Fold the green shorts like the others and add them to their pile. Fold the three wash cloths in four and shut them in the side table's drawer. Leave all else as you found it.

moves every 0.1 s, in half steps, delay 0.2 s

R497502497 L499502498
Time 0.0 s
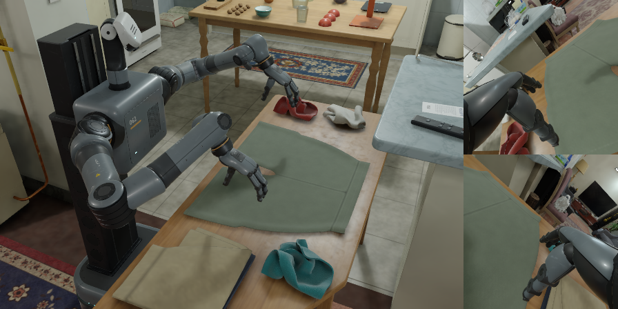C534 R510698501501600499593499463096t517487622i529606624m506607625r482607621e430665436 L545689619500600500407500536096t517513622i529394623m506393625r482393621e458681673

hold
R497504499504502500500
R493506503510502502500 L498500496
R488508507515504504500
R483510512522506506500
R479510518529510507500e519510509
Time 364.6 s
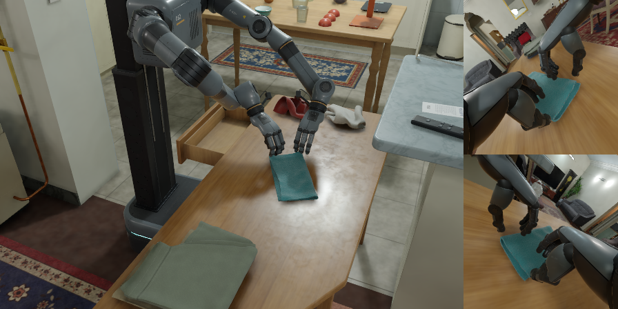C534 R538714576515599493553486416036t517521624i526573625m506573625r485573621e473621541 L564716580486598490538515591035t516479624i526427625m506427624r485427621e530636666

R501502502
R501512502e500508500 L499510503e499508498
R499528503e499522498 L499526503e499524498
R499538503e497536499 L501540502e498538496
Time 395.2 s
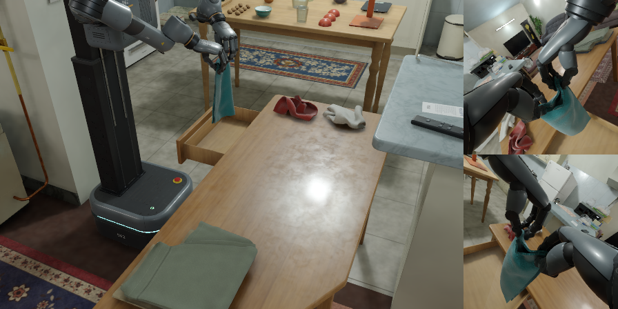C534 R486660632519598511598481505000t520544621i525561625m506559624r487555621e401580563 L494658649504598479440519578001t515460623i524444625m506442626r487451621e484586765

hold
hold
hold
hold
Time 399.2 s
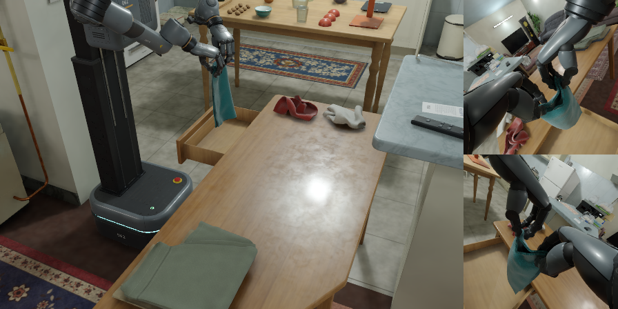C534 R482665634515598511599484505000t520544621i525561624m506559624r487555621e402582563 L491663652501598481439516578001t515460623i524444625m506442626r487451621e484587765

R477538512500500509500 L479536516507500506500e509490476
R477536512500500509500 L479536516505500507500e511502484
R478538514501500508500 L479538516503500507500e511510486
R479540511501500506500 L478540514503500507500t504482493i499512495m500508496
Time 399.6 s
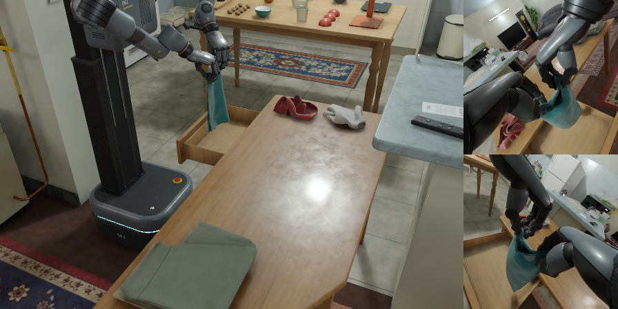C534 R477673636510599511599489505000t520544621i525561624m506559624r487554621e405585563 L485670654498599485439510578001t515460623i524443625m506443626r487451621e485584761

R478542510503500507500 L478540514505500507500t505479492i499514495m500509496
R478542510503500507500 L480540513505500507500t505476490i499515494m500510496
R480542509503500507500e504526498 L481542512503500507500t506473488i499517493m500511495
R484542507503500507500e507518501 L489542509503500507500t506470485i498519491m500512494
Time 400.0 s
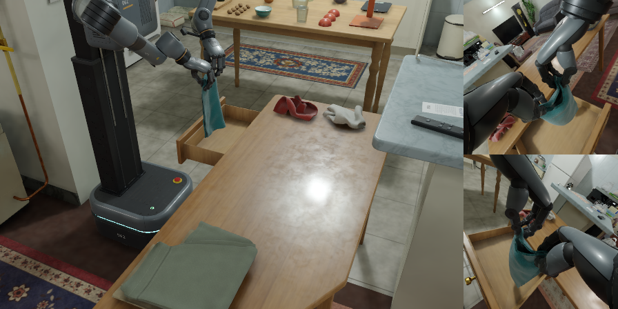C534 R472682639505599513600495504000t520544621i525561624m506559624r487554621e408590563 L480679657493599488438505579000t515460623i524444625m506443626r487451621e487587759

R491544504503500507500e507520501 L495540509503500507500t506469484i498520491m500513494
R502542499e506524499 L505540502
R509542496502500504500e504530500 L515540495
R519540489 L523540492
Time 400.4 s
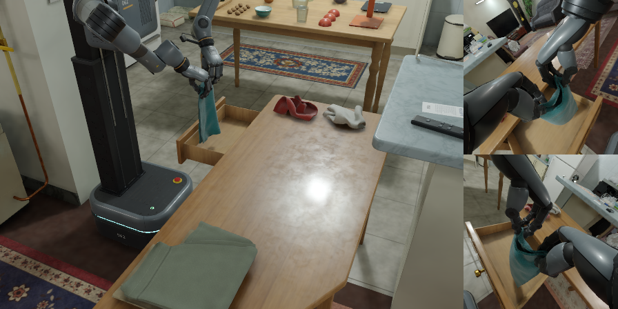C534 R469692640500599516600499504000t520544621i525561624m506559624r487554621e411597564 L478689658488599490438500578000t515459623i524444625m506443626r487451621e490594756

R527540486 L528538490
R529538487497500499500 L531536491
R529536487497500497500 L531534491499500498500
R529534487498500496500 L530532489498500496500e510518478
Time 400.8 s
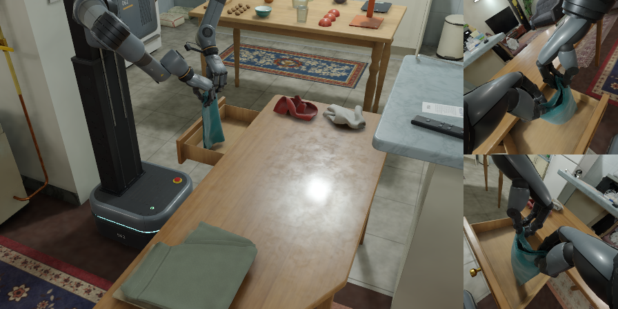C534 R474700638499599516600500505000t520544621i525561624m506559624r487554621e413603565 L483697656488599491438500579000t515459623i524444625m506443626r487451621e492599753

R530532485498502496500 L534530487498500495500
R532530484498502496500e503520503 L536528487r500501500
R535530485498500496500e507520506 L536528487497500497500
R535530485498500496500e504524505 L534530487497500497500
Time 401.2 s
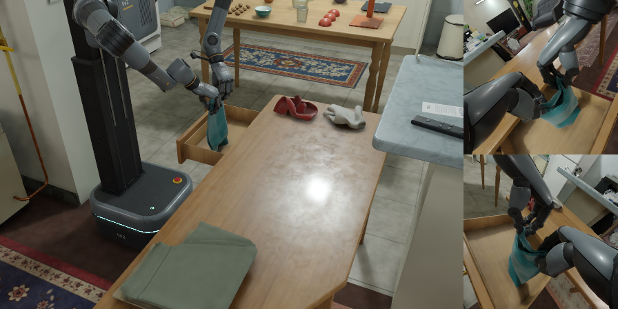C534 R479706635501599515600498504000t520544621i525561624m506559624r487554621e415608565 L488703653490599490438502579000t515459623i524444625m506443626r487451621e493603750

R534532483498500495500e504524505 L535530489498500495500
R532530484498500495500e502528505 L534528487498500495500
R532530484495500493500 L532530488498500495500
R532530484495500493500 L532530488497500493500
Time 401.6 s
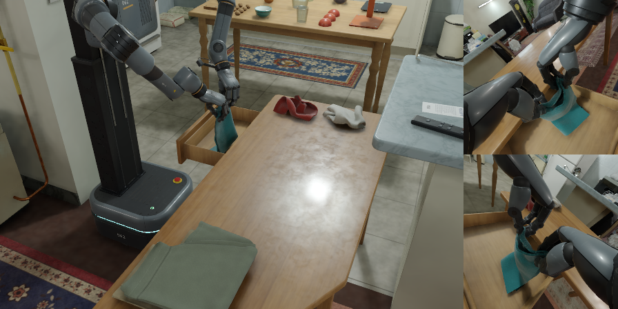C534 R487713632504599514600495504000t520544621i525561624m506559624r487554621e417612567 L495709650493599488438505579000t515459623i524444625m506443626r487451621e494608747

R533530486497500493500 L532530488497500493500
R531528486497500493500 L530528489495500493500
R527524486498500495500 L528526490
R522518490498500495500 L523520492498498495500
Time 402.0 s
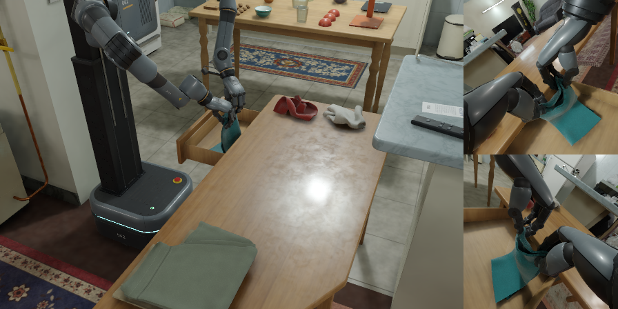C534 R494720629509599511599491505000t520544621i525561624m506559624r487554621e418621569 L503717647498599486439510578000t515459623i524444625m506443626r487451621e494617745

R518514492 L517512495
L510508498
hold
hold
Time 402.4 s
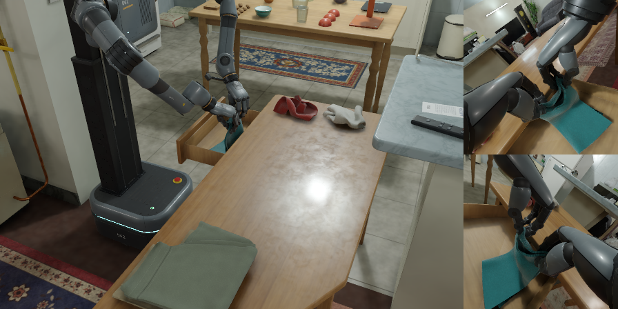C534 R497723627511599510599488505000t520544621i525561624m506559624r487554621e418624571 L506720645500599485438512578000t515459623i524444625m506443626r487451621e493621743

Lt506472486i498519492m500512494
Lt505479491i499515494m500510495
Lt504486495i499510496m500508497
hold
R501502502499502498500 L502502504500502500500
R501504502499504498500 L501504502499504498500i499511496
R501506502497506499500e503502503 L499506503499508498500t504483494i499512496m500508496
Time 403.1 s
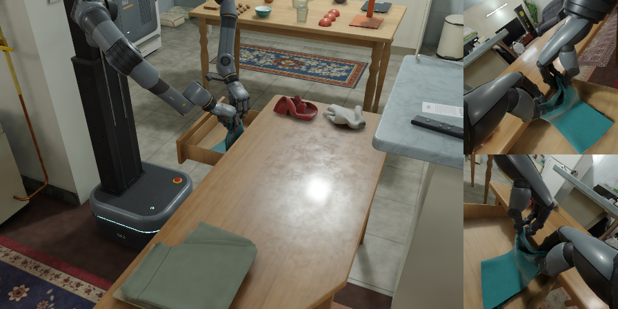C534 R498723627511599510599488505000t520544621i525561624m506559624r487554621e418624571 L506720645500599485438512578000t515460623i524443625m506443626r487451621e493621743

R501508502497508499500 L499510503499510498500t504480492i499514495m500509496
R499510503497510499500 L499514503497510499500t505477490i499515494m500510495
R496514502497512499500 L495516502497512499500t505474488i499517492m500511494
R497516503497512499500 L493520505499514498500t506471486i498519492m500512494
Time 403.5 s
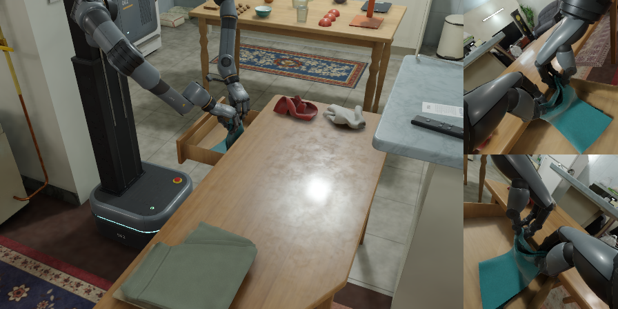C534 R498724627513599508599487499000t520544621i525561624m506560624r487554621e419626572 L506722645500599484444513582000t515460623i524444625m506443626r487451621e492624744

R497518503499514498500 L493520505498514496500t506468484i498521491m500513494e496516500
R497518503499514498500 L493522505498514496500e494520501
R497520503497512497500 L493524503499514498500
R497522503497512497500 L491526504499514498500i498521490
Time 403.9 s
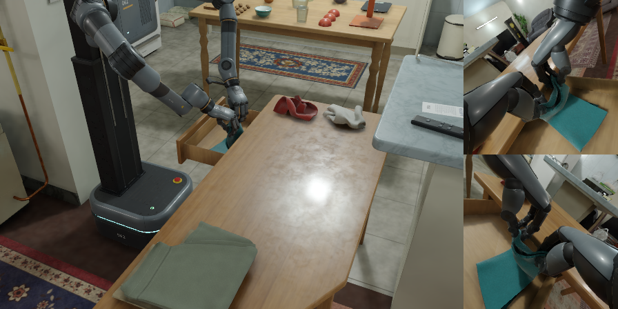C534 R497728627515599506599486490000t520544621i525561624m506560624r487554621e419629573 L505725646501599483452515586000t515459623i524444625m506443626r487451621e491627745

R495524502497512499500 L492526506498512496500m500514493r500501500
R495524504497510497500e501520513 L491528508496508495500
R494526507494506496500 L487530510496504495500
R491528510492504492500 L486534513495502493500
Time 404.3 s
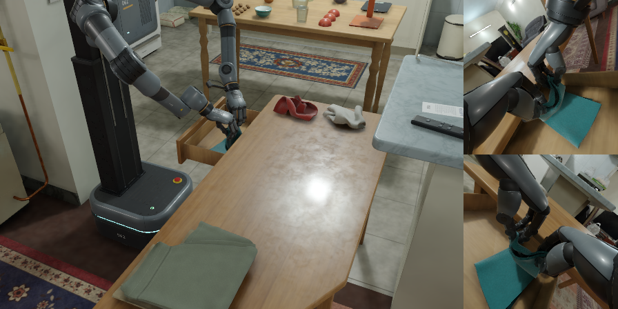C534 R496732628516599503597484482000t520544621i525561624m506560625r487554621e419634575 L503731646502598483460516590000t515459623i524444625m506443626r487452621e488633747

R489532514494502492500 L486536513492500492500
R487534515494500492500i498481492 L484538514492500492500
R487534515492500492500 L484536514493500494500
R486532517493500494500e497528519 L486536513495500493500e446554517
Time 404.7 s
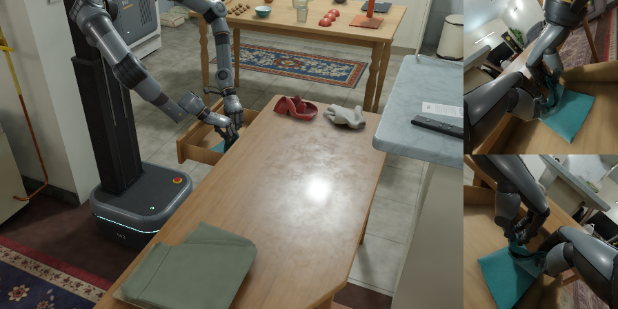C534 R494738630522598499596479480000t520544621i525561624m506560625r487554621e418641579 L500738648506598479462522590000t515459623i524444625m506443626r487452621e481645752

R488532516496500495500e499524518 L486536513496500495500e444552511
R488530512498500496500e496522515 L487532510497500497500t506471486i498520491m500513494
R488528512498500496500e493520514 L490530511497500497500t504478491i499516494m500510495
R490524511 L491524510497500497500t503485495i499511496m500508497
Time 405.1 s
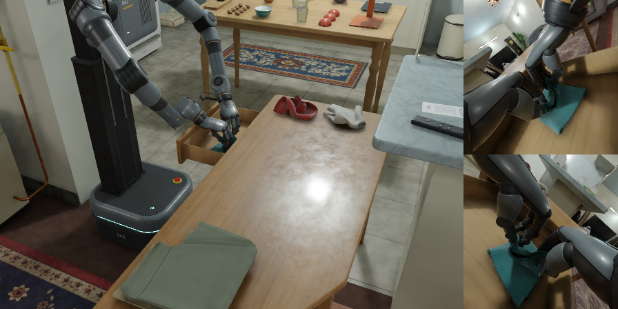C534 R491746633526596495595474481000t520544621i525561624m506560625r487554621e418648584 L497746651510597476463526589000t515459623i524444625m506443626r487452621e465660756

R491518510497500499500 L491522510t503483494i499512495m500509496
R493512505497500499500 L496514506t503484494
L500510504499500498500i499512496
hold
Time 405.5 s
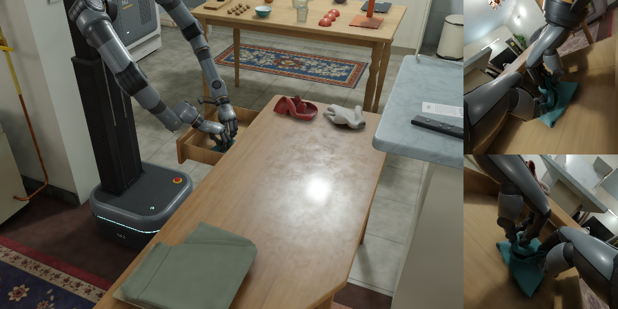C534 R489750634527596494594472481000t520544621i525561624m506560625r487554621e417651587 L495750652511596475463528589000t515460623i524443625m506443626r487452621e453667757

hold
hold
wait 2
R502502499
hold
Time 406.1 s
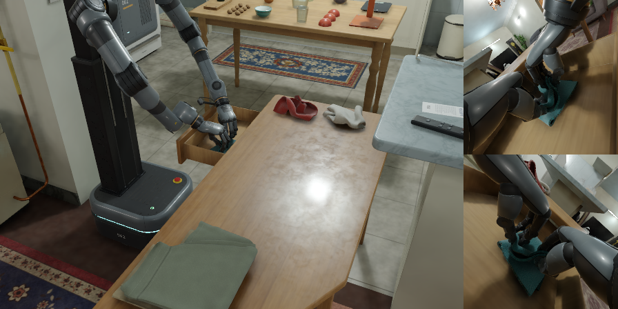C534 R489750634527596494594472481000t520544621i525561624m506560625r487554621e417651587 L495750653512596475464528589000t515460624i524444626m506443626r487452621e450669756

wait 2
R498504501 L500506504
R498508501 L499510507
R498510501 L497512508
R498508501 L496510506
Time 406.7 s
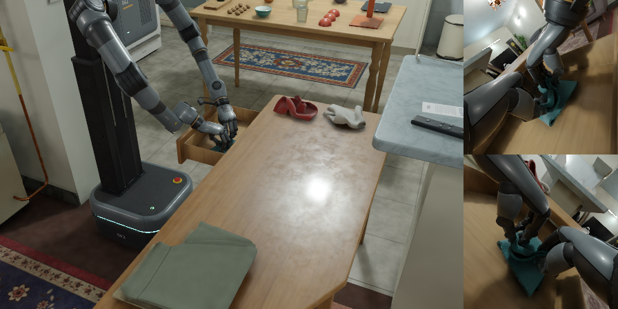C534 R489751634527596494594472481000t520544621i525561624m506560625r487554621e416652587 L495751653511596475464528589000t515460624i524444626m506443626r487452621e448670756

L498508505
R500504500 L500506504t504480492i499514494
Lt504477490i499516493m500510495
Lt505474488i499518492m500511494
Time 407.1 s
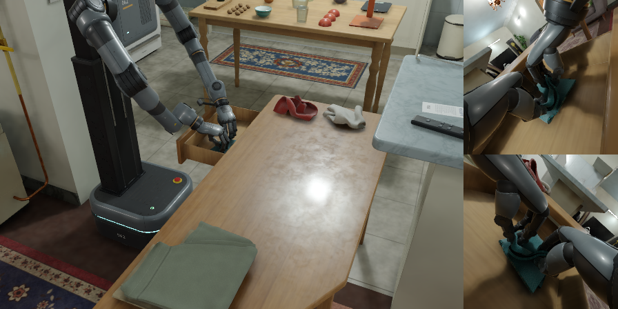C534 R488752634527596494594472481000t520544621i525561624m506560625r487554621e416652587 L494752654512596474464528589000t515460624i524444626m506443626r487452621e446671756

Lt505471487i498520492m500512494
Ri498481493 Lt505470486i498520491m500513494
R497502499502500504500t500516493i499485495m500493497r500502500 L499504503503500503500t504479491i499515494m500509496r500497500
R496502500505500507500t498500500i500494498m500498499r500505500 L495504504505500507500t503492497i499507497m500505497r499494500
R496502502507500510500t497488503i500501500m500502500r499508500 L493504499507502510500t502507500i500496499m500496498r499484502
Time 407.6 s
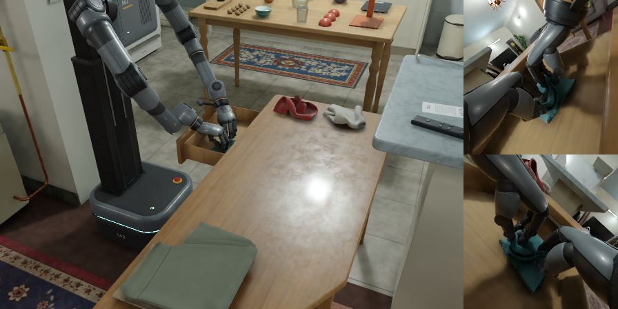C534 R488752634527596494594472481000t520544621i525561625m506560625r487554621e416652588 L494752654511596474463528589000t515459623i524444626m506443626r487452621e446671756

R496502502507500512500t497488503m500501500r499506500 L496506506509500511500t502503500i500501499m500501498r499494500
R496500502508500514500t497483502i501505500m500506500r499508500 L503506516514498511500t501508500i500495499m500496499r499492499
R495500502511500515500t499493501i500502500m500503500r500502500e507480486 L504506520515498515500t501505500i500497499r500499499
R493500503512500517500t500493500i501507500m500508499r499506500 L503504516515500515500t500510500i501492499m500491500r499492500
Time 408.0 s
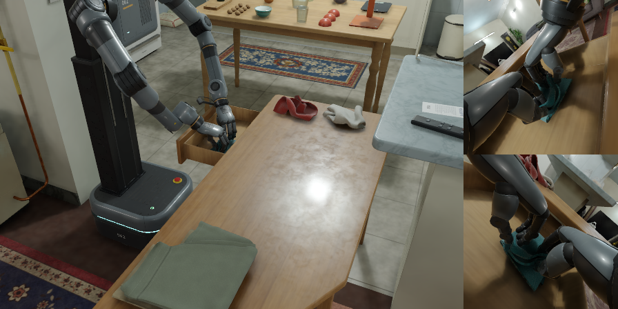C534 R487752634518598499596482480014t517532624i525562625m506562625r486562621e416650585 L492752654504598481461519590007t517465624i525441625m506442624r486442621e469657754

R491498504510500518500t501500500i500502500m500504500r500502500 L497502512515500515500t500503500i500496500m500495500r500497500
R490498507509500516500t500496500i501506500m500508500r499506500 L495498509515500513500t500506500i501491499m500490499r499493500
R489498509511498515500i500503500m500506500 L496500511514500511500t500505500i501491499m500490499r499493500
R483498512 L494500511510500507500i501491499m500491499
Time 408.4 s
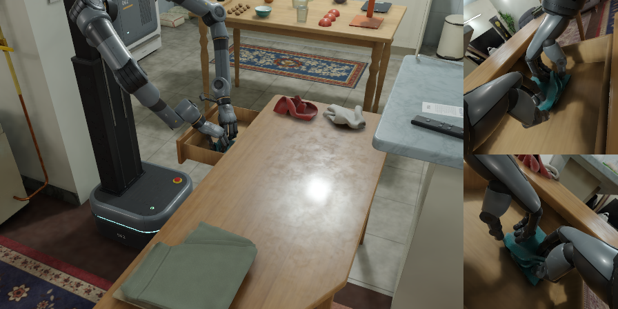C534 R485752635508599506598494479025t517527624i525567625m506569624r486567621e418647583 L492752657495599490459507591021t517472624i525434624m506435624r486436621e480648749

R480498515502500504500 L494500511503500503500i500496500m500494500r500497500
R479498516 L492500512i500502501
R480496513m500499500 L490498513i500504501m500500501
R481492511m500498500 L492492512m500502501
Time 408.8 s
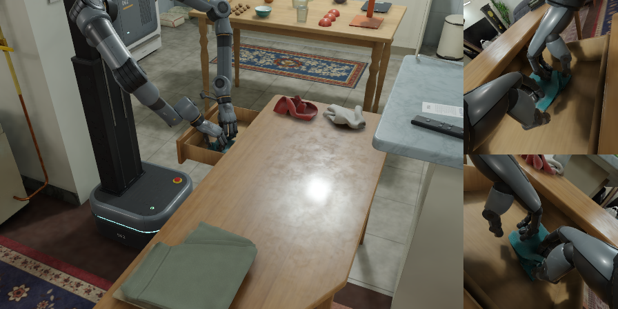C534 R481751638502599510598500480032t516524624i526570625m506574624r485571621e417645582 L491752659491599496459500591035t517476624i526425623m506425623r485430621e485641745

R484484509m500497500e500488489 L495484509m500505501
R491476504m500497500e503480486 L498476505i500502500
R498470501e502476484 L502470504m500504500
R501464497 L503464503
